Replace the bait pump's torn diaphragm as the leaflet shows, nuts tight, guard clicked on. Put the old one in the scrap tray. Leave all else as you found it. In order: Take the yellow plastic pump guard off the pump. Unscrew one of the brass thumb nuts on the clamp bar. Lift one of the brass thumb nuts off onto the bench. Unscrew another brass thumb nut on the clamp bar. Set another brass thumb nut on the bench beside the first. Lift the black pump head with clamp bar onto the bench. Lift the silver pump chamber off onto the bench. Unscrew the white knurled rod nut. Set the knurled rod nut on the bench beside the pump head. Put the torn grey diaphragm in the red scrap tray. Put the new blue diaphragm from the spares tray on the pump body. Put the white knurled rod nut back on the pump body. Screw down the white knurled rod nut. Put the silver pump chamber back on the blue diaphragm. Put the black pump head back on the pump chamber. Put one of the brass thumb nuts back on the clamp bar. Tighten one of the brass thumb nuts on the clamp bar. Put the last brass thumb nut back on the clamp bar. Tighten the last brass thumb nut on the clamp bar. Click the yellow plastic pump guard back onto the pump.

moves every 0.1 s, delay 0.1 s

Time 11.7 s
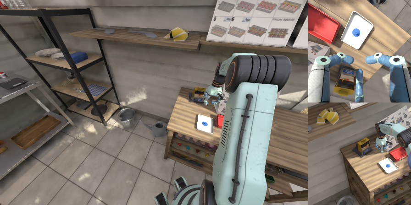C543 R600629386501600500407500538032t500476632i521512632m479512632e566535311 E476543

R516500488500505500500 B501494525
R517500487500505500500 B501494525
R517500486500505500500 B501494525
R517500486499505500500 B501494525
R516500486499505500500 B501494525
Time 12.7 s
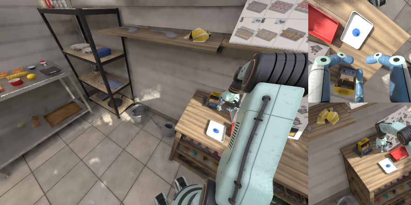C543 R618629370500600501416500555032t500476632i521512632m479512632e572531305 E476543

R513500485500505500500 B501494524
R513500484499505500500 B501494524
R513500484499505500500 B501495524
R512500485500505500500 B501495523
R512500484500505500500 B501495523
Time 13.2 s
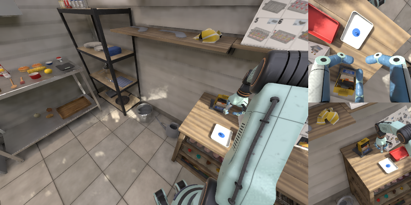C543 R625630362500600500422500562032t500476632i521512632m479512632e574530301 E476543

R512500484500504500500 B500495522
R512500484500504500500 B500494522
R511500484500505500500 B501494522
R511500485499505499500 B501495522
R510500485499504499500 B501495522
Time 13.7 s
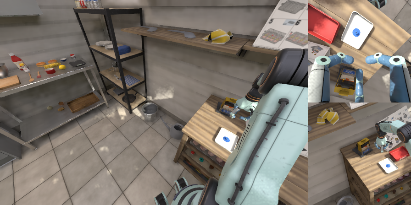C543 R632629353500600501428500569032t500476632i521512632m479512632e576528297 E476543

R509500484500504500500 B501495521
R509500484500504500500 B500495521
R509500486500504500500 B500496520
R508500485500504500500 B501496521
R508500485500504500500 B501495520
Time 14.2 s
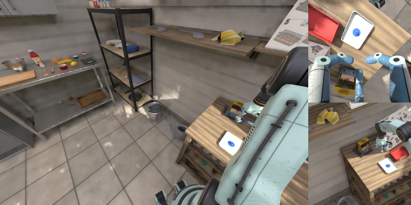C543 R637629345500600500433500575032t500476632i521512632m479512632e578526294 E476543

R508500486500504500500 B500495519
R508500486499504500500 B500496518
R507500485499504500500 B501496518
R505500486500503500500 B501496518
R506500487500503500500 B501496517
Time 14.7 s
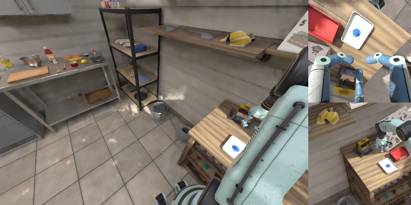C543 R641629337500600500439500579032t500476632i521512632m479512632e579525291 E476543

R506500487500503500500 B500496517
R505500487500503500500 B500496516
R505500487500504500500 B500496516
R505500488500504500500 B501496515
R505500488500503500500 B501497515
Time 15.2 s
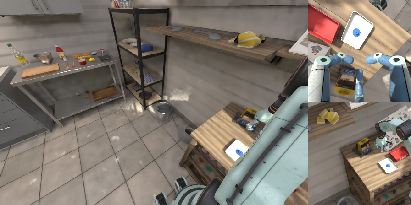C543 R644629330500600500444500583032t500476632i521512632m479512632e579524288 E476543

R504500489499502500500 B501497515
R503500489499503500500 B500497514
R504500489500503500500 B500497513
R504500489500502500500 B500497512
R503500490500502500500 B500497512
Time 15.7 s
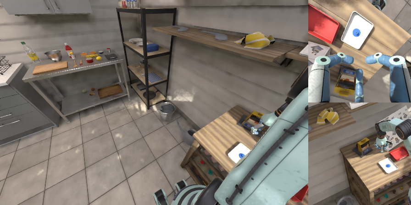C543 R646629323500600500449500586032t500476632i521512632m479512632e580523286 E476543

R503500491500503500500 B500497512
R503500491 B501497511
R502500492500502500500 B501498510
R502500493500502500500 B500498510
R502500492500502500500 B500498509
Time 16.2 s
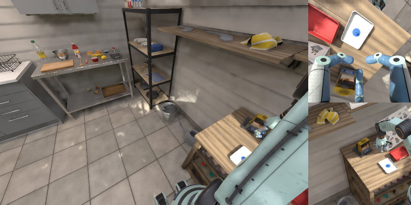C543 R648630319500600500452500588032t500476632i521512632m479512632e580522284 E476543

R502500492500502500500 B500498508
R502500494 B500498508
R501500495500501500500 B500498507
R501500494 B500498506
R501500494499502500500 B501499506
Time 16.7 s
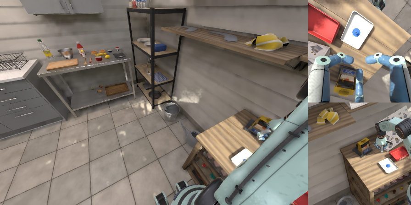C543 R649630315500600500455500589032t500476632i521512632m479512632e581522283 E476543

R502500496 B501499506
R501500497 B500499505
R501500497 B500499504
R501500497501501500500 B500499503
R500500498 B500499503
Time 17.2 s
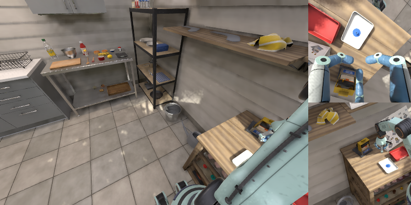C543 R649630313500600500456500590032t500476632i521512632m479512632e581522282 E476543

hold
R500500499 B500500501
R500500498
R495500505500499500500
R493500506 B501497500
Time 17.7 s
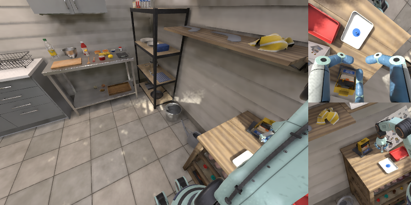C543 R649629312500600500457500590032t500476632i521512632m479512632e581521282 E476543

R493500501 B501494501
R494501496 B502492500
R493500493 B503490500
R490499492 B503488500
R489500492 B504487500
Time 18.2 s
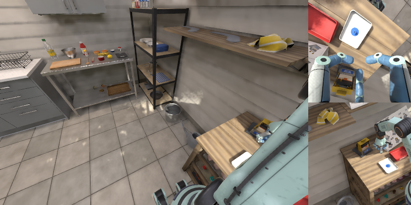C543 R645629312500600500456500590032t500476632i521512632m479512632e577520281 E476543

R490501491 B504486500
R490500492 B504486500
R490500491 B503487500
R491500492 B503488500
R492500494 B502490500
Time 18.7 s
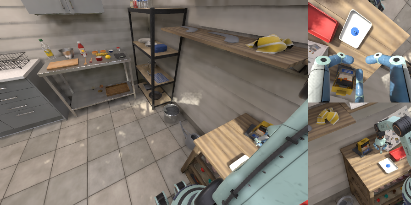C543 R639630307500600500456500590032t500476632i521512632m479512632e572518278 E476543

R494500496 B502493500
R497500497 B501496500
hold
hold
hold
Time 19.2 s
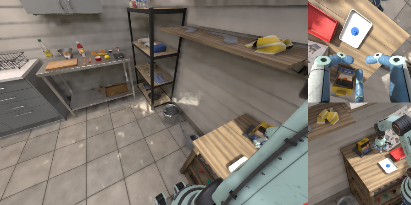C543 R637630305500600500456500590032t500476632i521512632m479512632e571517277 E476543

hold
hold
E497500
E482498
E454496
E421493
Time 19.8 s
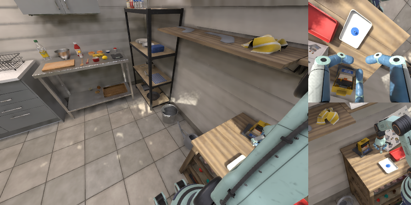C543 R634630310500600500452500588032t500476632i521512632m479512632e569517280 E473543

E390491
E367489
E356488
E357488
E370489
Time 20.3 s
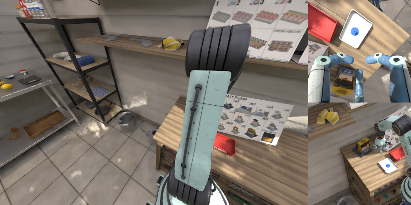C540 R560631373500600500410500543032t500476632i521512632m479512632e526518310 E437540

E395491
E429494
hold
hold
hold
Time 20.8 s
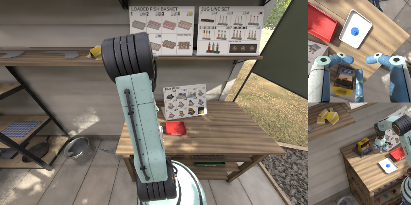C538 R490632384500600500400500498032t500476632i521512632m479512632e487519312 E411538

hold
hold
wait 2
R499501510500501500500
R497502521500503500500
R495504534500505500500
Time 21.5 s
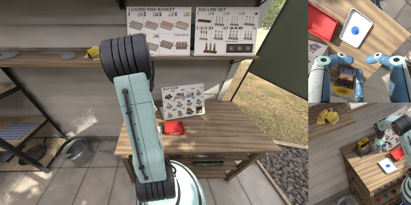C538 R488632387500600500400500499032t500476632i521512632m479512632e486519313 E410538

R494506542500507500500
R493506547500507500500
R492506548501507500500
R492506550501508500500
R492506549501508500500
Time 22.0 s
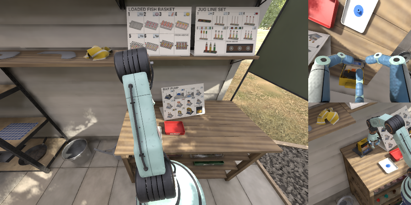C538 R485635410500600500401500511032t500476632i521512632m479512632e486529332 E410538

R493507549501508501500
R493507549501507501500
R494506547501507500500
R494505543501507500500
R495504532501505500500
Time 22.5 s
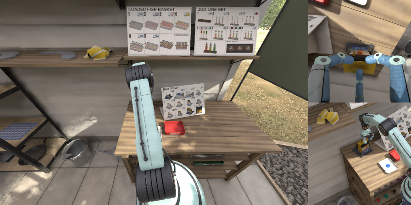C538 R481638436500600499403500525032t500476632i521512632m479512632e486547352 E410538

R497503521501503500500
R498501510
hold
R500500500
hold
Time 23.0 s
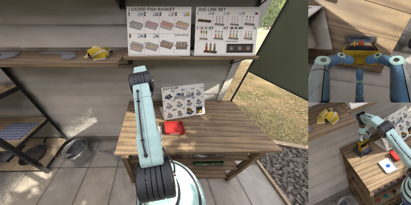C538 R479639444500600500404500529032t500476632i521512632m479512632e486557359 E410538

R500501500
R498507501500501500500
R496513501500502500500t500505500i496498500m504498500
R497515501
R498514500i496498500m504498500
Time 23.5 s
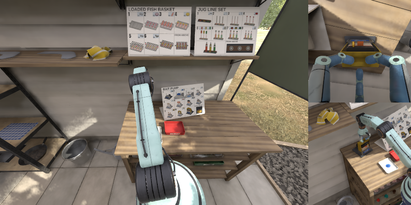C538 R479643444500600500405500531028t500478632i520511633m480511633e486558360 E410538

R500508499t500503500i496498500m504498500
R500503498t500503500i496498500m504498500
Ri496498500m504498500
Rt500503500i496498500m500500499
Rt500500499i498499498m503498498
Rt500504497i493496495m508495495
